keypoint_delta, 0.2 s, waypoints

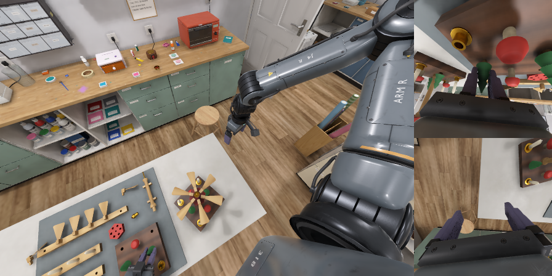R 132 564 351, 0 100 0, -72 0 -69, 94. L -250 779 -125, 0 79 61, -100 -1 2, 26. Base. Camera 862, 0 86 51, 100 0 0

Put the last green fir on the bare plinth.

R500500500 L498501501525500499474500500 B500500500
